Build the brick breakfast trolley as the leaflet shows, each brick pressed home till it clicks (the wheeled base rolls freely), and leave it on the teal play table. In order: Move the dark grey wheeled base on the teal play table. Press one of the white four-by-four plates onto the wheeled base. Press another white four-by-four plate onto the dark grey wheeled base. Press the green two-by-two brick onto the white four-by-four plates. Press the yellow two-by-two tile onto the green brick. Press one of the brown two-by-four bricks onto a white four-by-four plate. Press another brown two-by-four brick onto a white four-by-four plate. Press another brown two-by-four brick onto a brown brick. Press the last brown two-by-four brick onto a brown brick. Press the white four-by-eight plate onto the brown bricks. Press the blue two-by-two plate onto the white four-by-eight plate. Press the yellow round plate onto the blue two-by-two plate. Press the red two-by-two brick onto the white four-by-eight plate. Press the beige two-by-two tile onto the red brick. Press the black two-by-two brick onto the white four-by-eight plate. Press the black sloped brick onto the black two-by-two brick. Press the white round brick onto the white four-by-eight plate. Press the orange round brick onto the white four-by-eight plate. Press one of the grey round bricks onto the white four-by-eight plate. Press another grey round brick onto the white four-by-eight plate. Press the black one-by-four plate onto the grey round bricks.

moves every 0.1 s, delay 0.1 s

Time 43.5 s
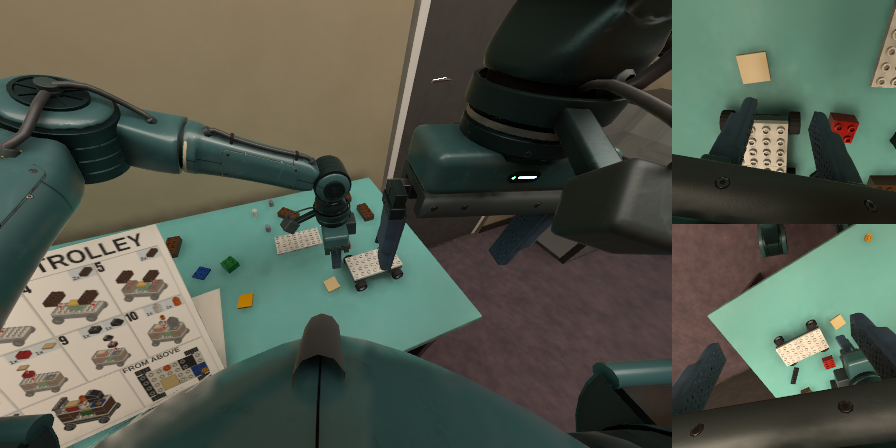C546 R527549284500600500400500495110e599512297 L493609330505600501492499600047e425525307 E497546

L446501503500518497500e449501484
L446502503499518497500e451504481
L446503503499519497500e454505478
L446502503499519497500e458505476
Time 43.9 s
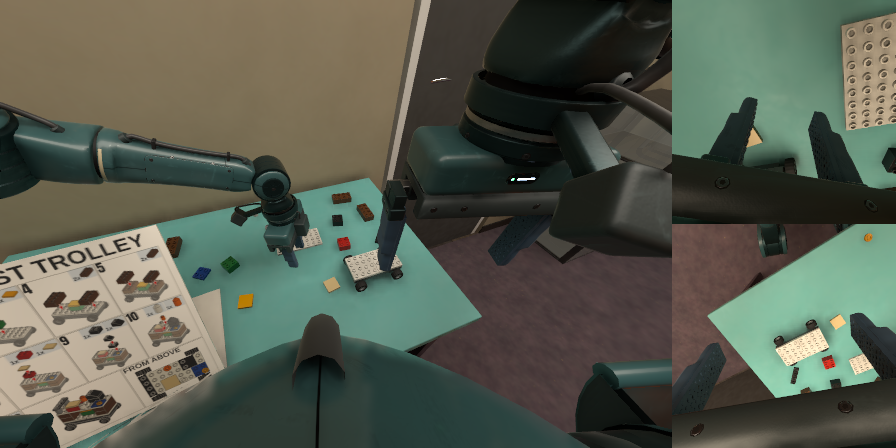C546 R527549284500600500400500495110e599512297 L473610331510600499516500599047e409526301 E497546

L446501503499518497500
L446501503499518498500
L447502503499518498500
L449502503499517498500
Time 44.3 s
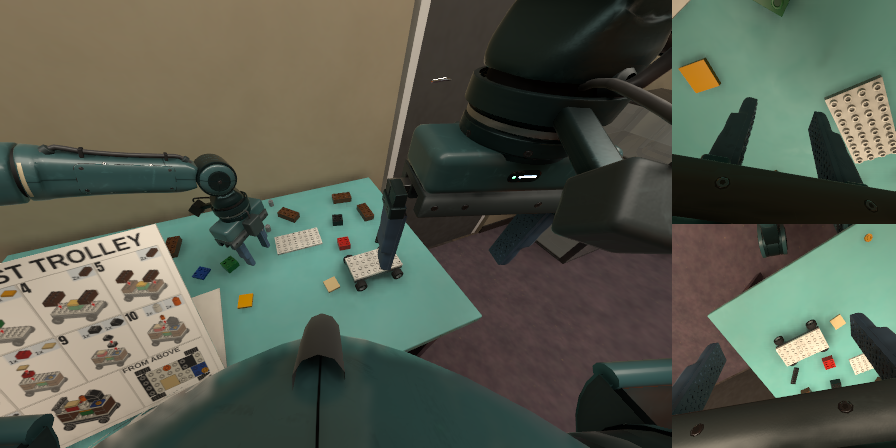C546 R527549284500600500400500495110e599512297 L447610333513599494544500590047e389530288 E497546

L454503502498515498500e482505482
L463505502499513498500e488503487
L477509502499508499500
L488512501500503500500
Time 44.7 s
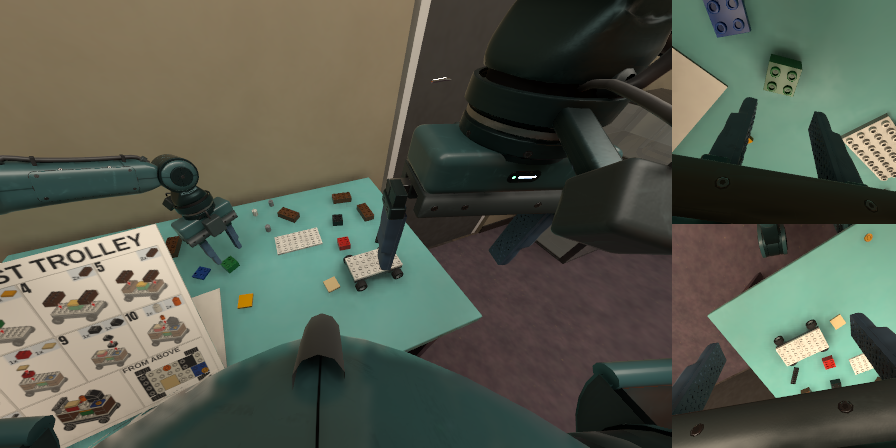C546 R527549284500600500400500495110e599512297 L431612333515598489560500580047e383532282 E497546

L496508500
hold
L500500500
hold
L500501500
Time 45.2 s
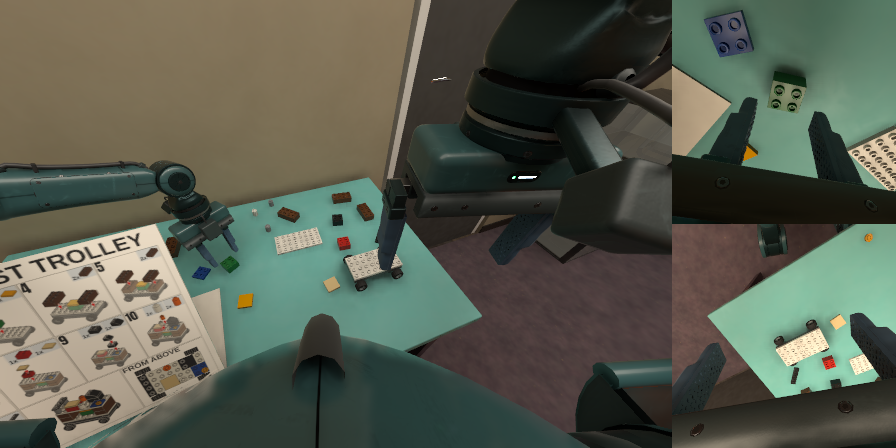C546 R527549284500600500400500495110e599512297 L430614333514598490560500580047e382533282 E497546

L500507500
L500514500500499500500
L500517500
L501516500
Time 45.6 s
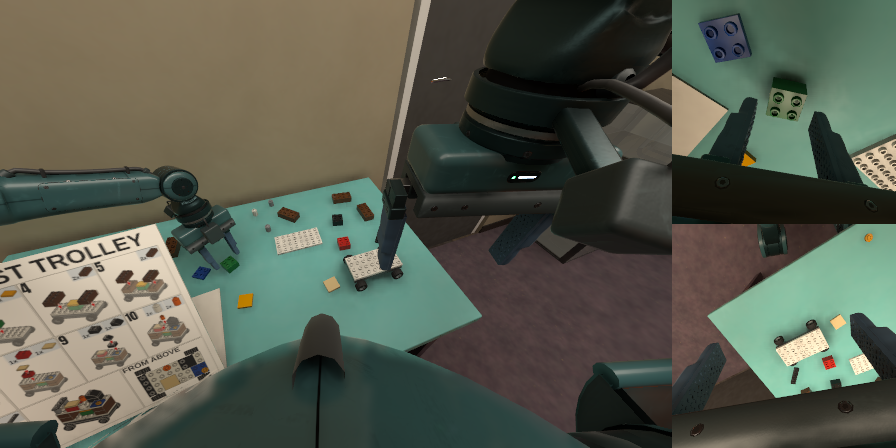C546 R527549284500600500400500495110e599512297 L430619333514598490559500580047e383535283 E497546

L500512500
L500508500
L500504500
hold
